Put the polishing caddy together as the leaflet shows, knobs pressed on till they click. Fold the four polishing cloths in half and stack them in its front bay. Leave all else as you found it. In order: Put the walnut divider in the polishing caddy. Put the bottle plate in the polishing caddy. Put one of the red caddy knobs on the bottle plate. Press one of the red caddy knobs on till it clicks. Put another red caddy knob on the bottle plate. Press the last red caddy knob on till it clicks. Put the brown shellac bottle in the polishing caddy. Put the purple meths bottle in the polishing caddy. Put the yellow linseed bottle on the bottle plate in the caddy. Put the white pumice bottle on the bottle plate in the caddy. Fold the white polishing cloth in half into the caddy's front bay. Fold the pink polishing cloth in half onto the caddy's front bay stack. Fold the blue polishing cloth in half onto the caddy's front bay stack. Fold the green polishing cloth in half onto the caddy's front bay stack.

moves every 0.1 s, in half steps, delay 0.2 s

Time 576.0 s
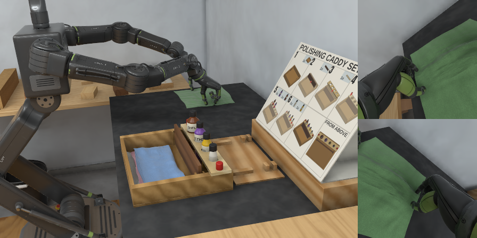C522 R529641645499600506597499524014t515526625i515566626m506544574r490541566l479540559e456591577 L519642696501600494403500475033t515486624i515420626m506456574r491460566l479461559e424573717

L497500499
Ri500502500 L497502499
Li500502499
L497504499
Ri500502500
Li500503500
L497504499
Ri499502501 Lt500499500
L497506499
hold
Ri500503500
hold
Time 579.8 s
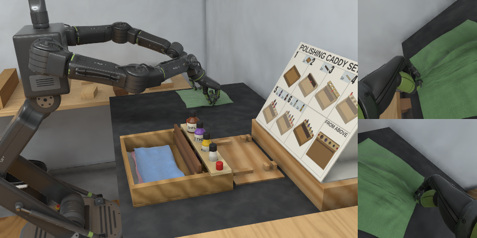C522 R529641645500600506597499524000t516546623i515562625m506545567r490540559l479540553e456592577 L518642696501600494403499475001t515465623i517443623m507455562r490457556l478458551e424573718

Rm500500497l500501499 L494502501i500503499
R490508498r499501499l500501499
R490506498 L494504501t501495499i501504499
R490506498r499501499 L494504501
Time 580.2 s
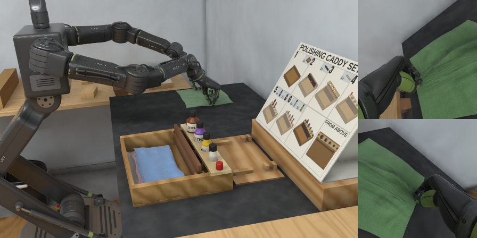C522 R528641645500600506597499524000t516546623i515562625m506545563r490542557l478541551e456592576 L518642696501600494403500475000t515463623i516443623m507455562r490457556l478458551e423572718

Rr500501499 L494504501i501505499
R492508497 L491504499
R490506498 Lt500496499i500506499
L491506499t500496499
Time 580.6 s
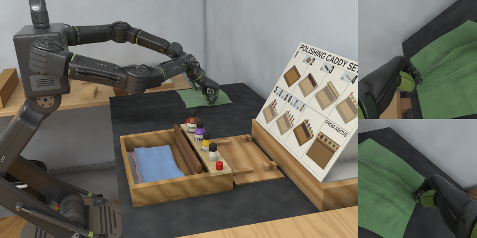C522 R528641645500600506597499524000t516546623i515562625m506545563r490543556l478542551e456592575 L517642696501600494403500475000t516461622i517442624m507455562r490457556l478458551e423572719

R492508497 L491506499i501507498
R492506497 L491506499t500497499i501508498
L491506499
L491506499
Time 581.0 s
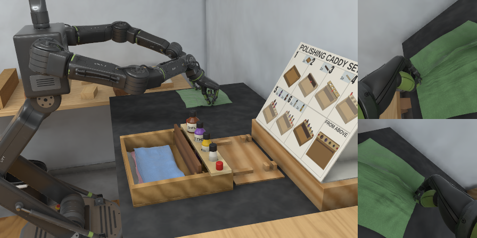C522 R527641645500600506597499524000t516546623i515562625m506545563r490543556l478542551e456592575 L517642695502600494403500475000t516459622i516442625m507455562r490457556l478458551e423572719

L489506500t500497499
L488506498i501508497
hold
L491506499
